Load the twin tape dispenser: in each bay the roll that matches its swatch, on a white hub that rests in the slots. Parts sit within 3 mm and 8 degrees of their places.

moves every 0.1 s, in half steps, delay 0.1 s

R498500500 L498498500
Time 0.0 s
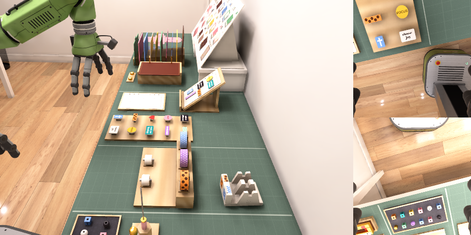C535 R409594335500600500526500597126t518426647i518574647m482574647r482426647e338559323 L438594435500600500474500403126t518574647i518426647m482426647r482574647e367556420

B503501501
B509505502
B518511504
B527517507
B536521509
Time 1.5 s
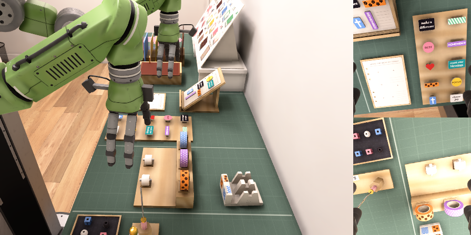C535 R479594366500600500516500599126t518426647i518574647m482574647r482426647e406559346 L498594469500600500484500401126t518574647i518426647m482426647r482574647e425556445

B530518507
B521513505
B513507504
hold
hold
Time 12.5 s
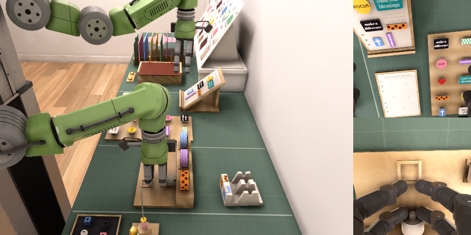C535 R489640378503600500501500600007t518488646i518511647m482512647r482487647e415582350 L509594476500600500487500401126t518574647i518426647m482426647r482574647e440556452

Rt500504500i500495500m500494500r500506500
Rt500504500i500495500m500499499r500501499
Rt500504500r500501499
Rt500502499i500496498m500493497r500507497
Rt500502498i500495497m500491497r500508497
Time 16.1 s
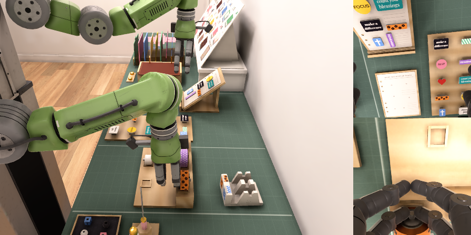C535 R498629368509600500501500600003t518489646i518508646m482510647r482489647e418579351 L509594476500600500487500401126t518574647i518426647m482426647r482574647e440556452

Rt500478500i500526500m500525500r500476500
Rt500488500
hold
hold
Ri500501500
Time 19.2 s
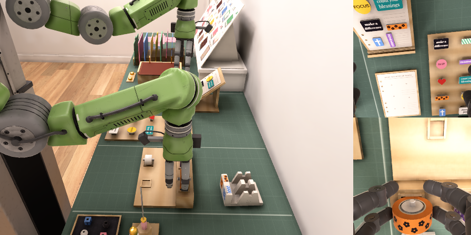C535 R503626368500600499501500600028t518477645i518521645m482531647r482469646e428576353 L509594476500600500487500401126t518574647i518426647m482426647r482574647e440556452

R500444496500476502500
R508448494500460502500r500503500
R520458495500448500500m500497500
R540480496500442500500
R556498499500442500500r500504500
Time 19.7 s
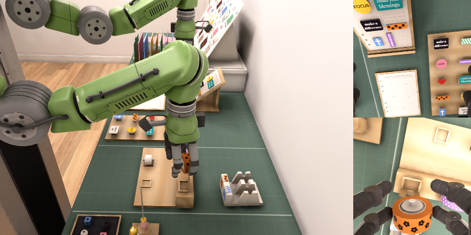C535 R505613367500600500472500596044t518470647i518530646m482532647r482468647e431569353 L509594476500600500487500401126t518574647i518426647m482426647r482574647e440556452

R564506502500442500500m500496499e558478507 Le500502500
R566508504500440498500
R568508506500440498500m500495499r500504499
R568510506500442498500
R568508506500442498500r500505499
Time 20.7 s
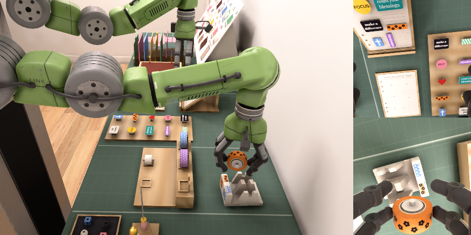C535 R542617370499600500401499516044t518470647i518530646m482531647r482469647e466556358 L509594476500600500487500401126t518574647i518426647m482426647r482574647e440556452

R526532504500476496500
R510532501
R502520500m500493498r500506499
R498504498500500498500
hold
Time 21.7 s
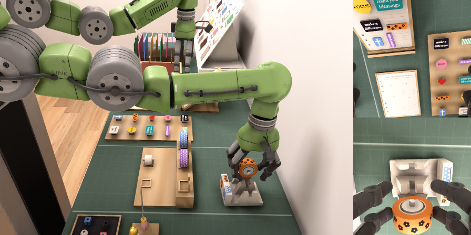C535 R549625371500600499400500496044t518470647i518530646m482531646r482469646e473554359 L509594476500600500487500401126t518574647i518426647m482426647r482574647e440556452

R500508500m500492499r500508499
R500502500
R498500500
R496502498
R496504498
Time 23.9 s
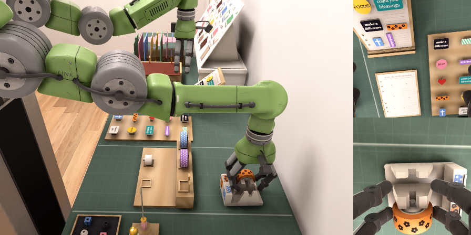C535 R549635371500600499400500496045t518469647i518530646m482531647r482469647e474556359 L509594476500600500487500401126t518574647i518426647m482426647r482574647e440556452

Rm500500499r500500499
Rm500500499r500499499
Ri500502500m500501500r500498500
Rm500502500r500497500
Rm500503501r500496501
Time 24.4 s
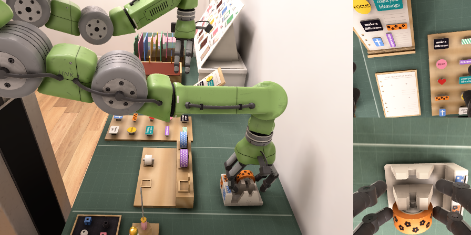C535 R550635371500600499400500496057t518463647i518536646m482532646r482468646e474556359 L509594476500600500487500401126t518574647i518426647m482426647r482574647e440556452

Ri500502500m500504501
hold
Ri500503500
R496496500r500499500
R496478500m500502500
R496456498t500503500i500498501m500497500r500503500
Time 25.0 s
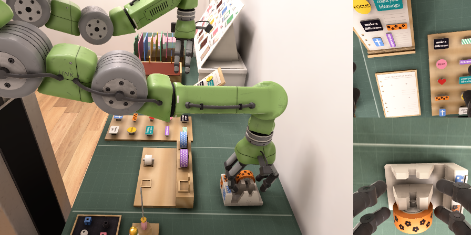C535 R550635371500600499400500496058t518463647i518536646m482536647r482464647e474556359 L509594476500600500487500401126t518574647i518426647m482426647r482574647e440556452

R492434500t500505500i500493500m500495500r500505500
R482426503502506500500t500505500i500490500
R451438513502528500500t500505500i500495500m500495500r500505500
R420458523500550500500t500505500i500495500m500495500r500505500
R402470528500558502500t500504499i500495499m500494499r500506499
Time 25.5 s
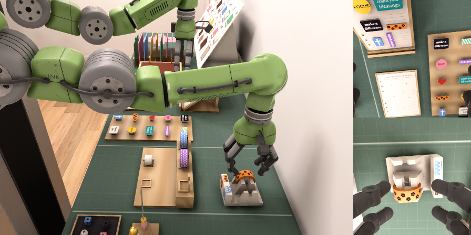C535 R545619372501600500400501505046t518468647i518530647m482532647r482468647e467556359 L509594476500600500487500401126t518574647i518426647m482426647r482574647e440556452

R398472532502560502500t500510497i500485496m500485496r500515496
R398476534502562500500t500502499i500497499m500497499r500503499
R398482534502562502500t500499501i500503501m500503501r500497501
R400490534502560502500
R400496536502560502500
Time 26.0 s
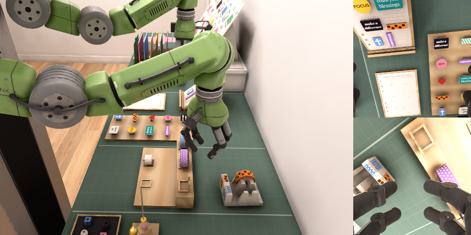C535 R518612381503600501419502558033t518475645i518523645m482524645r482476645e444565359 L509594476500600500487500401126t518574647i518426647m482426647r482574647e440556452

R400504538502560502500
R400510538502560502500
R400514538502560502500
R402518538500562502500
R412526537500562502500e449518479
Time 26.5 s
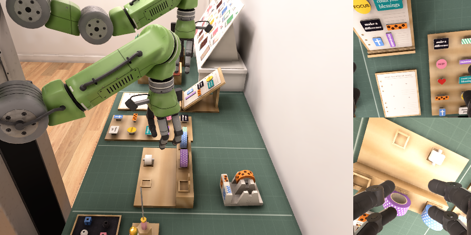C535 R491613391504600501463501593038t518473647i518527646m482527647r482472646e424572355 L509594476500600500487500401126t518574647i518426647m482426647r482574647e440556452

R424536532502556500500e459518478
R447556521502534500500
R469572510502512502500
R488566503
R496550502
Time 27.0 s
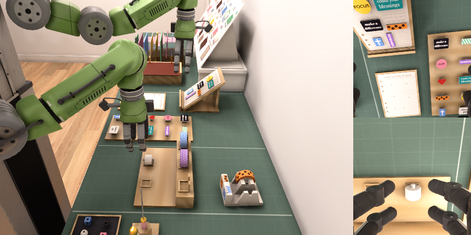C535 R474627398503600500501500600038t518473647i518527646m482527647r482472646e414580350 L509594476500600500487500401126t518574647i518426647m482426647r482574647e440556452

R498526500
R498508498
hold
hold
R504514500
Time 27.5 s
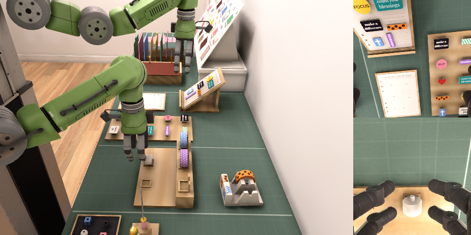C535 R474633399503600500501500600038t518473647i518527646m482527647r482472646e413581350 L509594476500600500487500401126t518574647i518426647m482426647r482574647e440556452

R508530498
R506536498
R502532500
R500516500
hold
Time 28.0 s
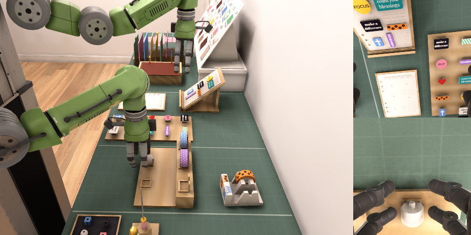C535 R476640399503600500501500600038t518473647i518527646m482527647r482472646e414583350 L509594476500600500487500401126t518574647i518426647m482426647r482574647e440556452

hold
Rt500503500i500498500m500497500r500502500
Rt500505500i500495500m500495500r500505500
Rt500505500m500495500
Rt500504500i500495500m500495500r500505500
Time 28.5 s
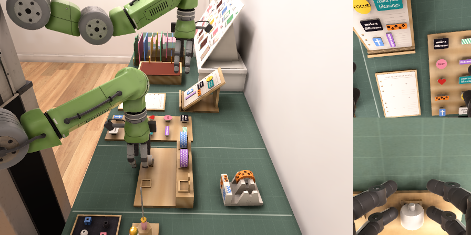C535 R476640399503600500501500600032t518476647i518524646m482524647r482475646e414583350 L509594476500600500487500401126t518574647i518426647m482426647r482574647e440556452

Ri500497499m500497499
Rt500507498i500490497m500489497r500510497
Rt500511496i500484494m500483494r500517494
Ri500487496m500485495r500515495
Rt500495502i500507503m500500501r500501501
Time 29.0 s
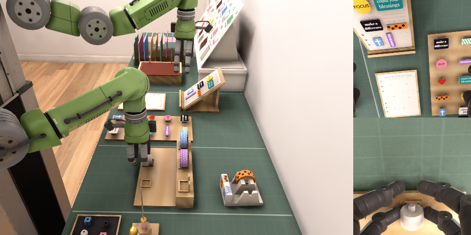C535 R476640399503600500501500600008t518487644i518511643m482520646r482479646e414583350 L509594476500600500487500401126t518574647i518426647m482426647r482574647e440556452

hold
Ri500511504m500500501
hold
Rr500503499
R498492500m500498499
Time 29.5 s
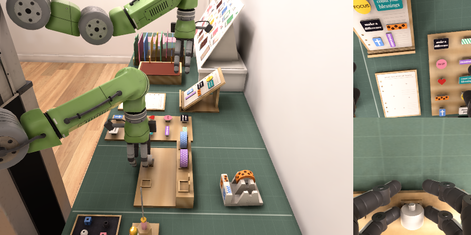C535 R476640399503600500501500600024t518480647i518520647m482522647r482478647e414583350 L509594476500600500487500401126t518574647i518426647m482426647r482574647e440556452

R502486498
R518486499r500503499
R538490498m500497499
R552496499r500504499
R560504500
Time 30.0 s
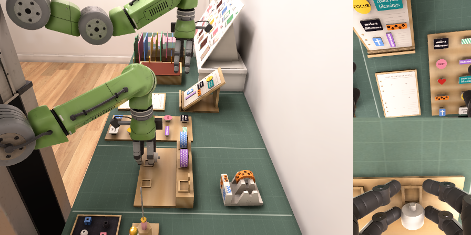C535 R482638398503600500501500600025t518480647i518520647m482522647r482479647e417583352 L509594476500600500487500401126t518574647i518426647m482426647r482574647e440556452

R550510499
R534512498m500496499
R520508499
R510502499t500497500i500503500m500498499r500501499
R502500498t500493500i500507500m500503499r500496500
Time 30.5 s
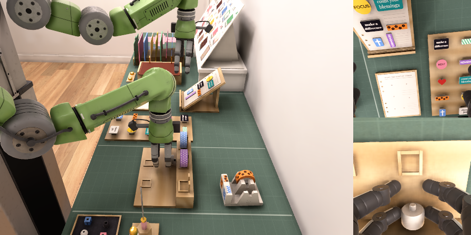C535 R492640399503600500501500600025t518480647i518520647m482522647r482479647e425582357 L509594476500600500487500401126t518574647i518426647m482426647r482574647e440556452

Rm500504499r500495500
Rm500505499r500495500
Rm500503500
hold
Rm500501501
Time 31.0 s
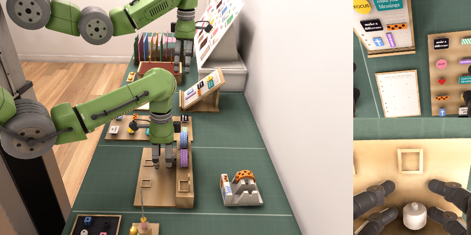C535 R493640398503600500501500600038t518473647i518527647m482526646r482473647e425582357 L509594476500600500487500401126t518574647i518426647m482426647r482574647e440556452

hold
hold
hold
hold
hold
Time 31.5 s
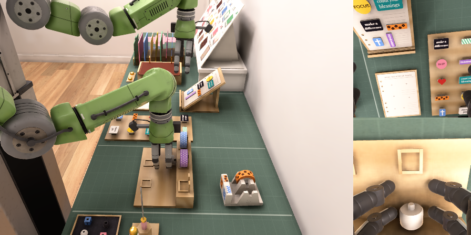C535 R493640398503600500501500600038t518473647i518527647m482527647r482473647e425582357 L509594476500600500487500401126t518574647i518426647m482426647r482574647e440556452

hold
hold
hold
hold
hold
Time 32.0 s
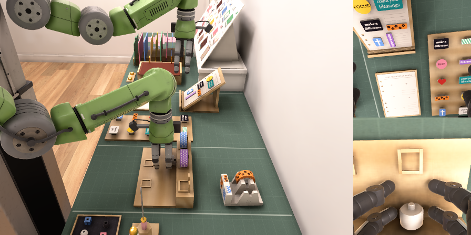C535 R493640398503600500501500600038t518473647i518527647m482527647r482473647e425582357 L509594476500600500487500401126t518574647i518426647m482426647r482574647e440556452

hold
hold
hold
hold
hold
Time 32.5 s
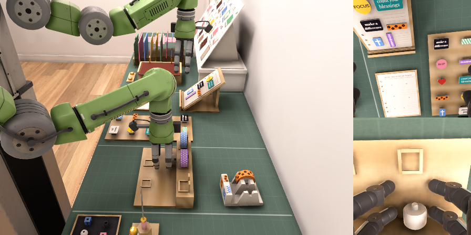C535 R493640398503600500501500600038t518473647i518527647m482527647r482473647e425582357 L509594476500600500487500401126t518574647i518426647m482426647r482574647e440556452

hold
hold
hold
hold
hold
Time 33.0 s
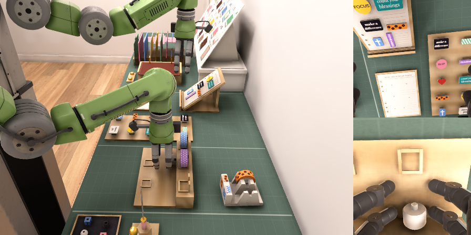C535 R493640398503600500501500600038t518473647i518527647m482527647r482473647e425582357 L509594476500600500487500401126t518574647i518426647m482426647r482574647e440556452

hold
R486500499
R474498498t500503500i500497500m500497500r500503500
R474498502t500505500i500495500m500495500r500505500
R482498505t500505500i500495500m500495500r500505500
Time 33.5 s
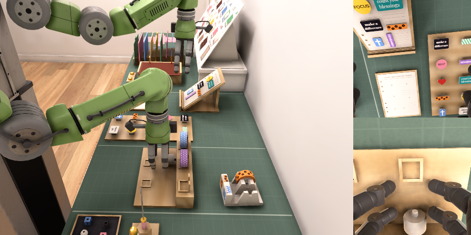C535 R489640399503600500501500600036t518474647i518526647m482526647r482474647e423583356 L509594476500600500487500401126t518574647i518426647m482426647r482574647e440556452

R488500503t500505500i500495500m500495500r500505500
Rt500503499i500495499m500495499r500505499
Rt500501500i500498500m500498500r500502500
Rt500503499i500496499m500496499r500504499
Rt500506499i500492498m500492498r500508498
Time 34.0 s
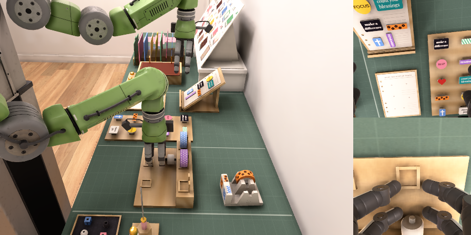C535 R488640399503600500501500600024t518480646i518520646m482520646r482480646e422583356 L509594476500600500487500401126t518574647i518426647m482426647r482574647e440556452

Rt500504500i500496500m500496500r500504500
Rt500501500i500498500m500498500r500502500
Rt500504499i500494498m500494498r500506498
Rt500500501i500500501m500500501r500500501
R500498498t500503499i500496499m500496499r500504499
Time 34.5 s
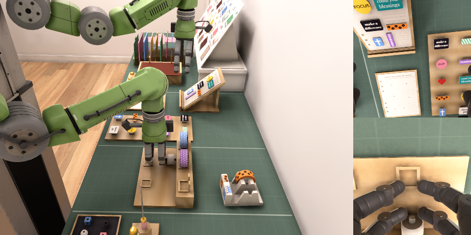C535 R488640399503600500501500600011t518486645i518512645m482513645r482487645e422583356 L509594476500600500487500401126t518574647i518426647m482426647r482574647e440556452

R504498498t500499501i500502501m500502501r500498501
R508498498t500499501i500503501m500502501r500497501
R506500498t500498501
R504500500m500502501r500498501
hold
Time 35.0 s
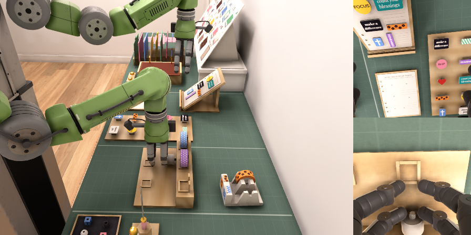C535 R489640399503600500501500600015t518485647i518515646m482515646r482485646e423583356 L509594476500600500487500401126t518574647i518426647m482426647r482574647e440556452

hold
Rt500503500i500498500m500498500r500502500
Rt500505500i500495500m500495500r500505500
Rt500505500
Rt500505500i500495500m500495500r500505500
Rt500505500i500495500m500494500r500506500
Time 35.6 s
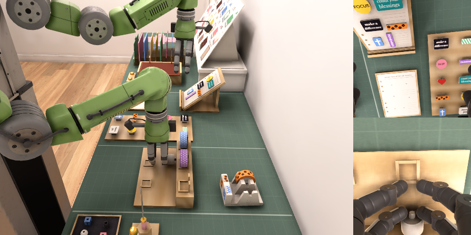C535 R489640399503600500501500600008t518489647i518512647m482512647r482487647e423583357 L509594476500600500487500401126t518574647i518426647m482426647r482574647e440556452

Rt500505500i500495500m500494500r500506500
Rt500504500i500495500m500499499r500502499
R500500498t500501499i500497499m500495498r500505498
Rt500504497i500493496m500490495r500511495
Rt500502498i500496497m500492497r500508497
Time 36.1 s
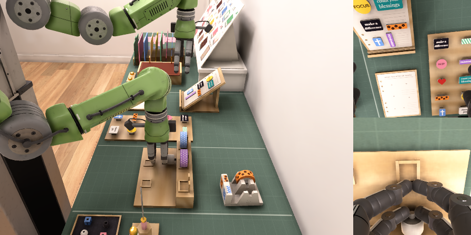C535 R489640399503600500501500600000t518493647i518507647m482510647r482489647e423583357 L509594476500600500487500401126t518574647i518426647m482426647r482574647e440556452

Ri500497498m500493497r500507497
R500496500500500498500
R496488502
R492478506500500496500
R491462518500500492500
R494450532499500490500
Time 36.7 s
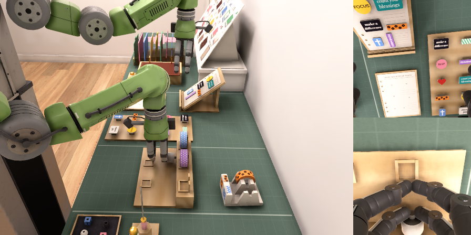C535 R489638400505600500501500600000t518494646i518507646m482509647r482490647e423582356 L509594476500600500487500401126t518574647i518426647m482426647r482574647e440556452

R502456538
R508472537500500498500
R507486522
R502496508
hold
